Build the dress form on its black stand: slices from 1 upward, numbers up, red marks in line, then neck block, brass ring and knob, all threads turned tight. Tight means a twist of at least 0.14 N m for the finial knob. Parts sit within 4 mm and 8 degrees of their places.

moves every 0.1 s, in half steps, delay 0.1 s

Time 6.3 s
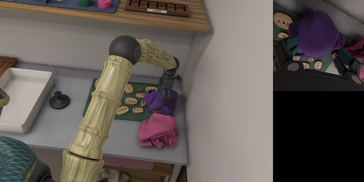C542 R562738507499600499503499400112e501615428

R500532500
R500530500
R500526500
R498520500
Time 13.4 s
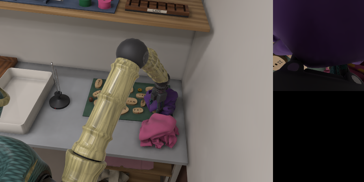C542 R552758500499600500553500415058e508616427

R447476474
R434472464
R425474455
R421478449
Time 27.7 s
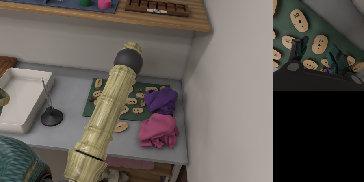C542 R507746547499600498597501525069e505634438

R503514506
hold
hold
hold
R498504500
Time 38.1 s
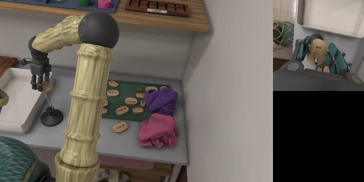C542 R397701474478598503517501598057e483583402

R506520497508500549500
R504520496508500549500
R506522499506500549500
R506526499506500549500
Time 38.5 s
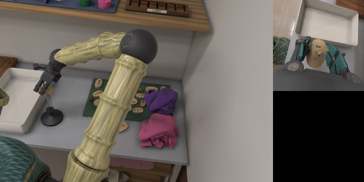C542 R398705474445583510517500598057e512596407

R506536499507500545500
R504546498506500535500
R502562498504500521500
R498576498
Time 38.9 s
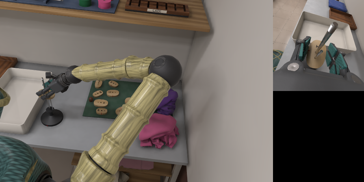C542 R400714474423563513517500598057e537623413

R498582500
R498580500
R498568500
R498554500
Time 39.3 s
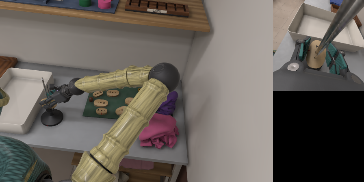C542 R400732474422562513517500599057e539635420

R498536498
R498524498500500500500
R498514500
R498508500
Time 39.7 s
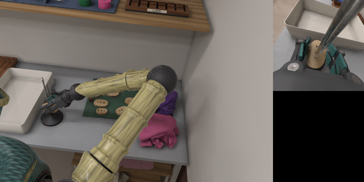C542 R400739474422562513517500599057e538641423

R498504500
hold
hold
R500500498500500500513
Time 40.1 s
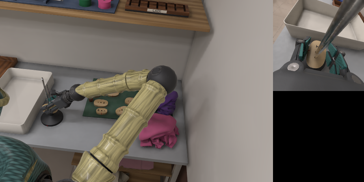C542 R400740474422562513517500599057e538642424

hold
R498500500
hold
hold
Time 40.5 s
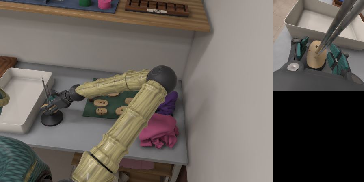C542 R400740474422562513517500599070e538642424

hold
R502498500
R506498499498500498500
R517496496499500494500
R537490492498500486500
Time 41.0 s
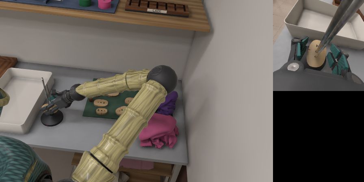C542 R401740474423563513517501599070e539641424

R559484491497500477500
R574480488495500471500
R584482487494502467500
R586488490492514467500e458390445
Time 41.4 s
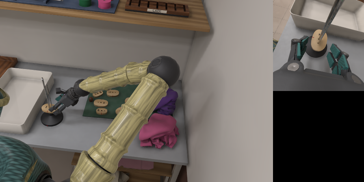C542 R415736471435575511518501598070e537625416

R584490491492528467500e430378444
R581492495490546469500e388362443
R577496497487560472500e361368446
R578498501485570472500e349386450
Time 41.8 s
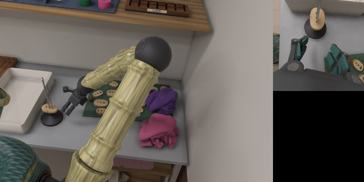C542 R433734470457588519543502590070e523600404

R586500502481580474500
R595502501477588475500
R599504499472592479500
R607508500470598484500
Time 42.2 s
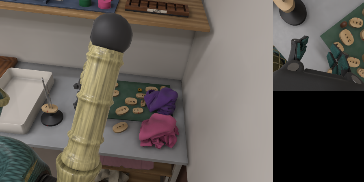C542 R453734469486597521588502548070e492581395

R611512499469600490500
R611514495470598497500
R608518490478596499500
R608522488486596500500
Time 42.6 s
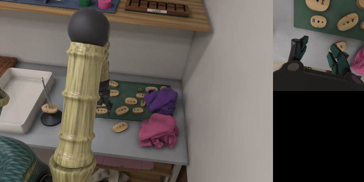C542 R476737468499600504597502476070e477579397

R604528486494590499500
R594534487498578498500
R576544487500554498500
R553548492500530498500
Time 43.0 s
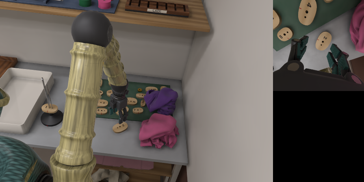C542 R498743465499600500564500423070e477584403

R531538495
R510522499
R500508498
R498502498500500500500
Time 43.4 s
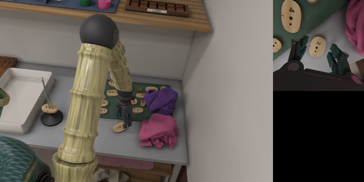C542 R504750464500600500557500418070e482588409

R500500500
hold
hold
hold
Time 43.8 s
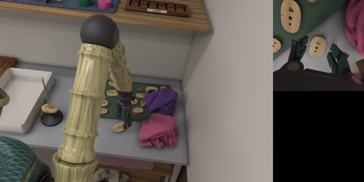C542 R504751464499600500557500418070e482589409

R500502500
R500508500
R500520500
R500530500
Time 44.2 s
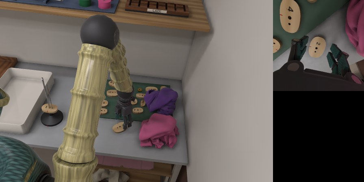C542 R504752464499600500557500418070e482589410

R500534500
R500532500
R498522500
R498512498
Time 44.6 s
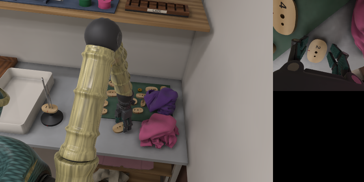C542 R504759464499600499557500418070e484594414

hold
hold
hold
R500504500498500500479
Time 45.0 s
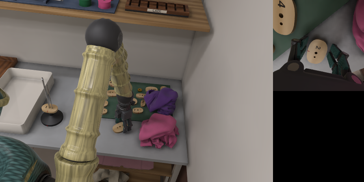C542 R504759464499600500557501418071e485594415

hold
hold
hold
hold
hold
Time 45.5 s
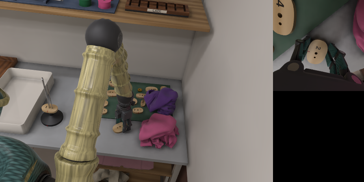C542 R504760464499600500557500418058e484595415

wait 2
R498496500
R498490500
R496470500
R492446501e484466466
R478422501500492500500e476452449
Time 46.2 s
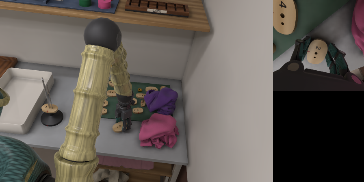C542 R503757464500600500557500418058e483593413

R461404504500476500500e469444434
R443394508498454500500e474442425
R426396512498430500500
R414400514500410500500
